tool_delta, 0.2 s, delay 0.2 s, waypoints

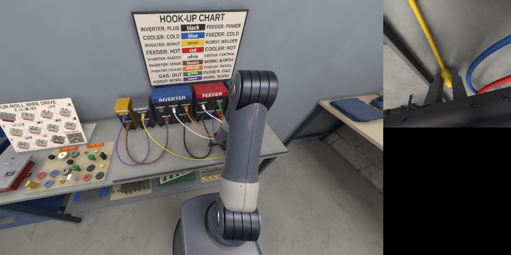R 235 701 398, 37 93 3, -9 0 100, 18. Base. Head -8 48. Camera 718, 0 74 67, 100 0 0

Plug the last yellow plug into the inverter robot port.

R494503468500500500482 B501500499
